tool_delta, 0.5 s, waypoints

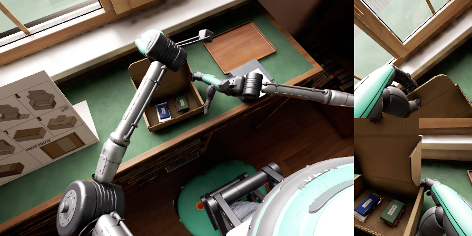R 38 658 341, -58 77 -26, -41 0 91, 96, tips 15 -32 110, 21 127 109, 4 124 113, -13 122 112, -28 115 94. L -76 481 388, -8 98 16, 39 18 -90, 11, tips 15 -33 125, 23 -59 125, 7 -60 126, -10 -40 66, -22 -39 59. Base. Camera 1476, -4 93 36, 100 5 0

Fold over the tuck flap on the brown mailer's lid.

R500500501500500500500t501502501i499496503m500500500r500499501l499502497 L501502507500500500489t500494499i500506499m500507499r500500500l500500500 B500500500
